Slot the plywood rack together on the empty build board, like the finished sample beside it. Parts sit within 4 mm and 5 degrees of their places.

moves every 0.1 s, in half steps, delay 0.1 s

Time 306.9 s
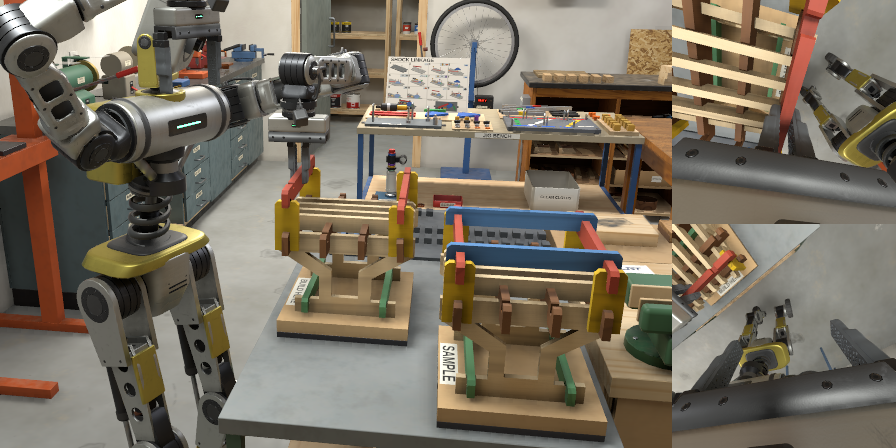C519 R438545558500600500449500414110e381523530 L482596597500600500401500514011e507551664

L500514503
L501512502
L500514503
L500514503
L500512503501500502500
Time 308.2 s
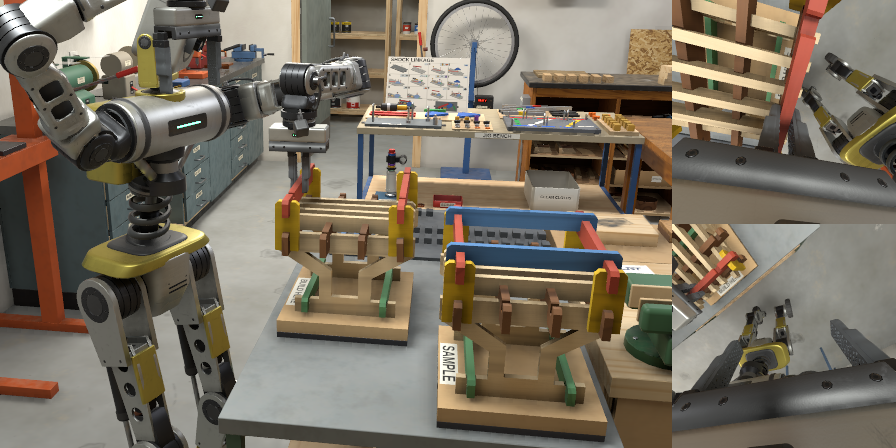C519 R438545558500600500449500414110e381523530 L482600597500600500401500514011e507553664

hold
L500500500
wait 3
L500500500500500500514
hold
hold
L500482503
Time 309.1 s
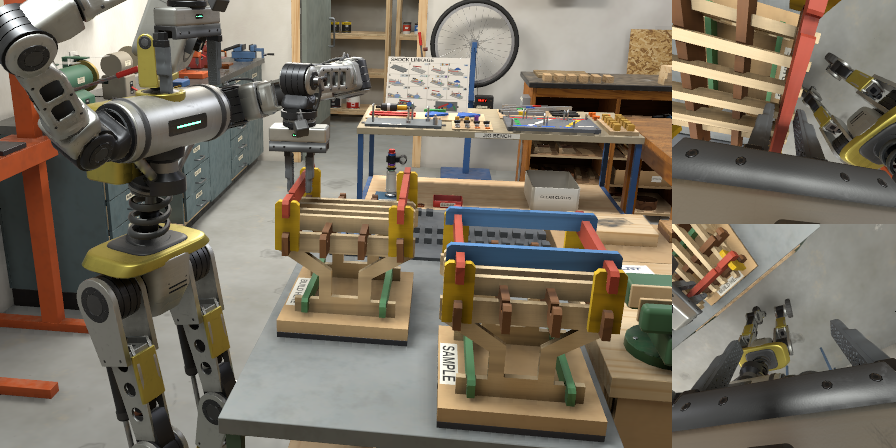C519 R438545558500600500449500414110e381523530 L482601597500600500401500514025e507553664

L500456506500500500508
L506448529
L514460565
L520478591
L522492602
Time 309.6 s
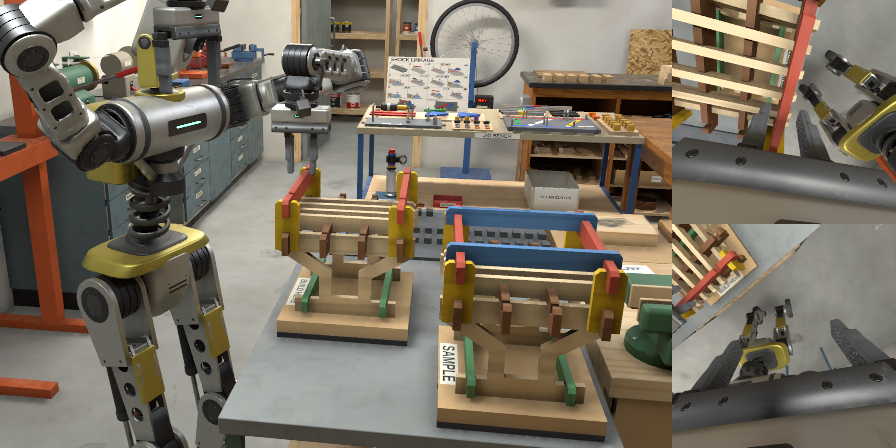C519 R438545558500600500449500414110e381523530 L484591607500600500401500514033e508550676

L522498605e499512606
L522502605e491514609
L524506604e484520607
L522510602
L521524598
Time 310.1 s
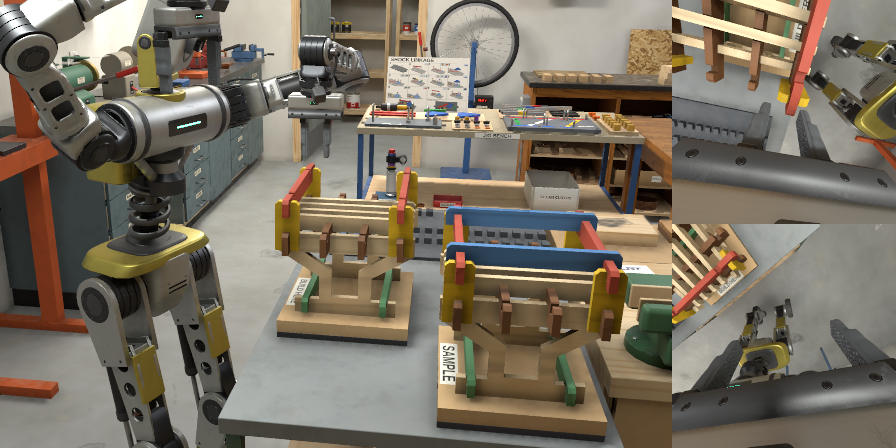C519 R438544558500600500449500414110e381523530 L491591635500600499401500514033e506556706

L520544594
L519556589
L519558586
L519558586
L519558586
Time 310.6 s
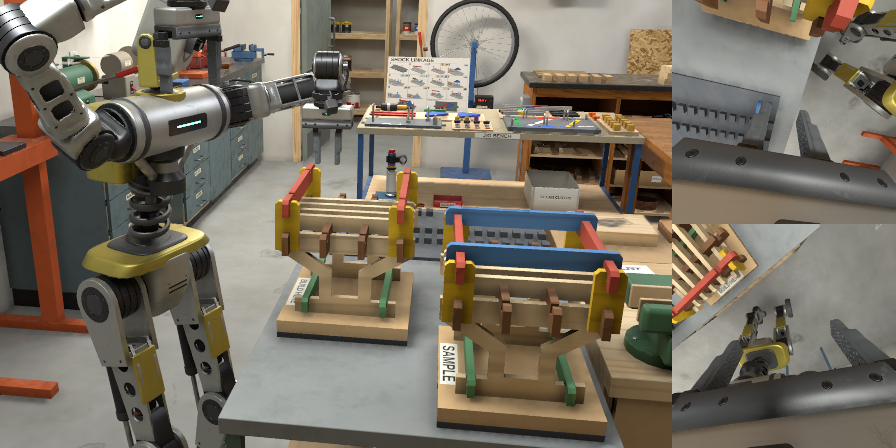C519 R438545558500600500449500414110e381523530 L496604660500600500401500514033e492568732

L519558586
L518558588
L519558586502502499500
L519558586e418512542
Re501502502 L519558586e421512534
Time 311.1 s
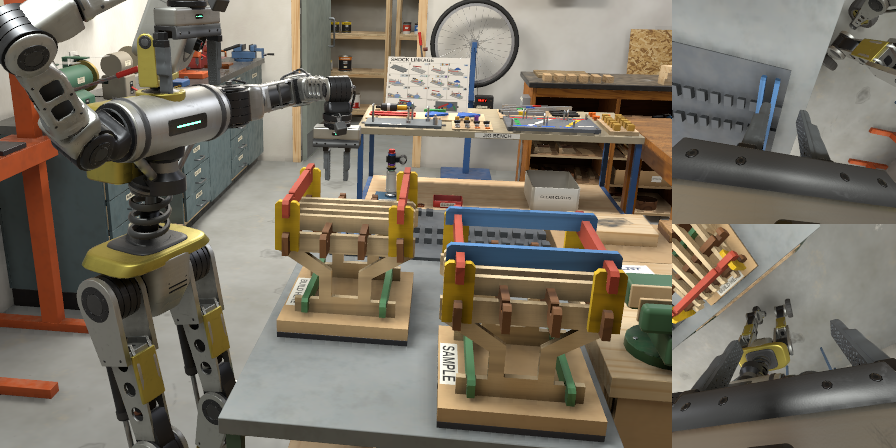C519 R438545558500600500449500414110e381523530 L502620684500600500401500515033e468573749

L519558586e427506523
L519556586e436498518
L518558588e448496513
L519558586e458500510
L519556586e468500506
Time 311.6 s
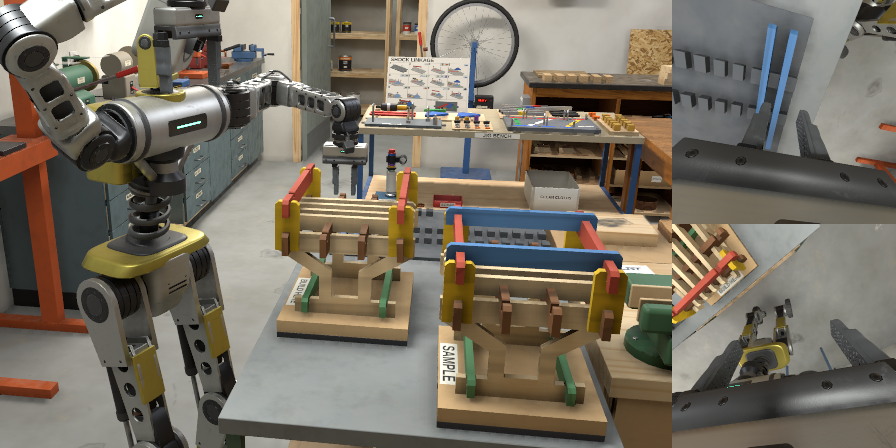C519 R438545558500600500449500414110e381523530 L507636708500600500401500515033e452573754

L517550575e480498504
L513540558e490498504
L509524537
hold
hold
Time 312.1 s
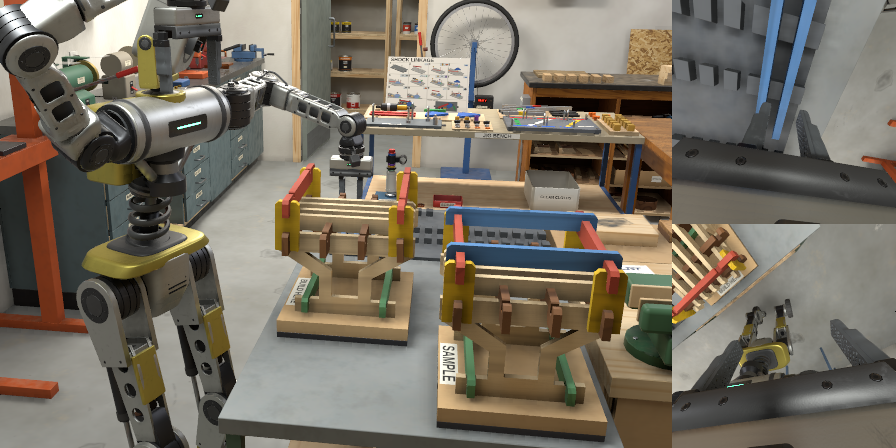C519 R438544558500600500450500414110e381523530 L511647723500600500401500515033e449573755

L499500498
L500500500
Re498492494 L499502496500500500492e507486499
L496510477e516488497
L493520458
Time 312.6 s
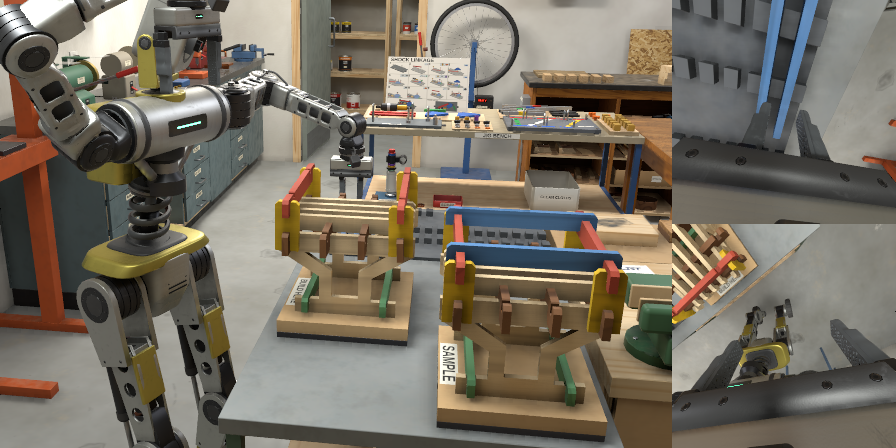C519 R438544558500600500449500414110e381522530 L511647723500600500401500515026e449572755

L491524450
L494524450
L494530463
L496536477498498501500
L496536490
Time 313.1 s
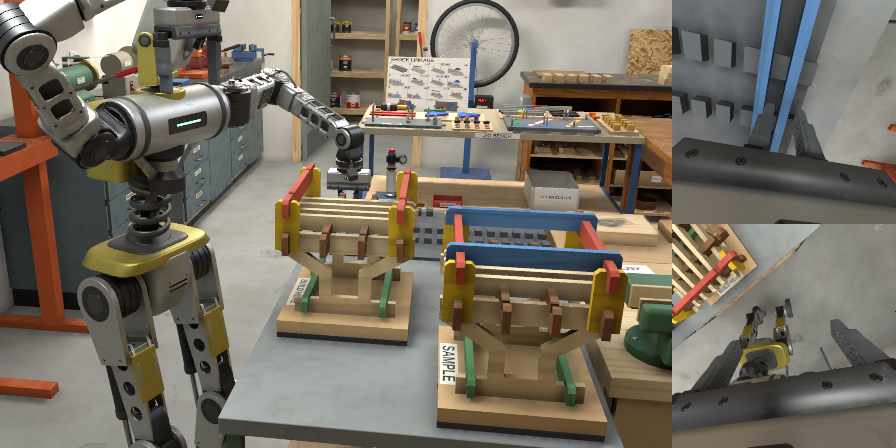C519 R438545558500600500449500414110e381522530 L509654712500600500401500515025e457571753

L500530497500500500500
L500518500
hold
hold
L501498502500500500475
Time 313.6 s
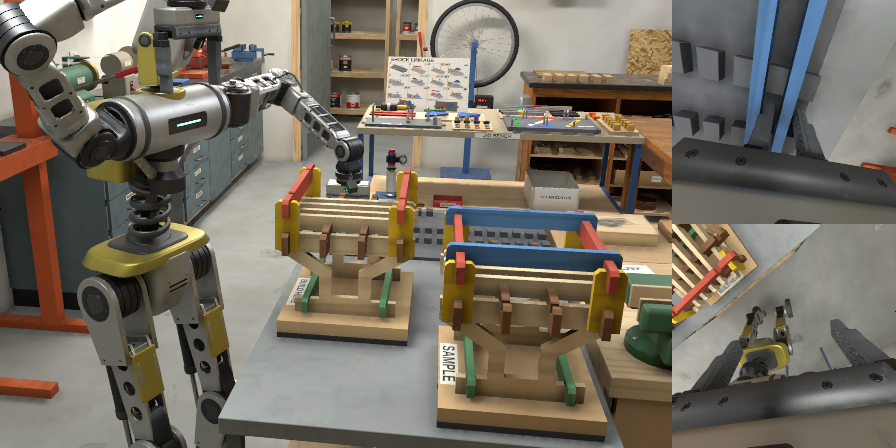C519 R438545558500600500449500414110e381522530 L508660710500600500401500514025e460572752

hold
L500500500
hold
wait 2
L499468498
L501436492500498500500
